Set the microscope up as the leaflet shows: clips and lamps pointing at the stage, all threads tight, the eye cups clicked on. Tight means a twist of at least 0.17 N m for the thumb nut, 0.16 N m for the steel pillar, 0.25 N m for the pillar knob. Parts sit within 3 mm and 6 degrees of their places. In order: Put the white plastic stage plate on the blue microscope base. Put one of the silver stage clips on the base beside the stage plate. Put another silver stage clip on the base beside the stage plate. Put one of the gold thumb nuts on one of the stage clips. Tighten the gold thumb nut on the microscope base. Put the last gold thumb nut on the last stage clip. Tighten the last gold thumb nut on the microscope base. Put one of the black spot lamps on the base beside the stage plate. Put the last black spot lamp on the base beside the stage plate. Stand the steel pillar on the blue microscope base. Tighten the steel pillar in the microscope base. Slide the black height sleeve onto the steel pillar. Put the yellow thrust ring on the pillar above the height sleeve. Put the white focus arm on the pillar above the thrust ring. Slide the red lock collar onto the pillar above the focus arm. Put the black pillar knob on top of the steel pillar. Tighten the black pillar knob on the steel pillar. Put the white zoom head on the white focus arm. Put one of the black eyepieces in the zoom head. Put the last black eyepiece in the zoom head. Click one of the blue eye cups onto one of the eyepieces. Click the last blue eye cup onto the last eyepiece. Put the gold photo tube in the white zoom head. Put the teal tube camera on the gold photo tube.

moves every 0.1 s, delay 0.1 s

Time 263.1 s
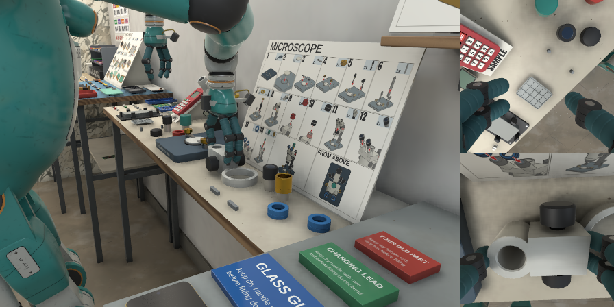C519 R494566455499600500550500413085t500449646i512551646m488551647e495489382 L440532557500600499460499408054t500536646i512465646m488465647e368463575

R500487501
R501479501
R500474500
R500478500
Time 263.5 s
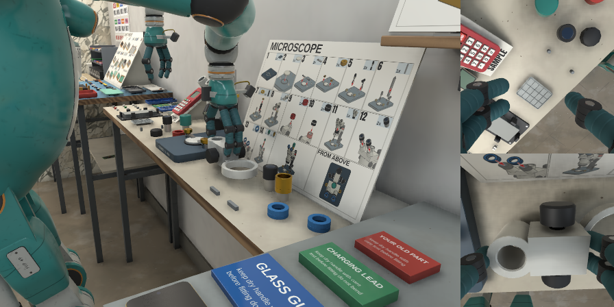C519 R494560455499600500550500413085t500449646i512551647m488550647e496487381 L440532557500600499460500408054t500536646i512465646m488465647e368463575

R500485500
R500492500
hold
hold
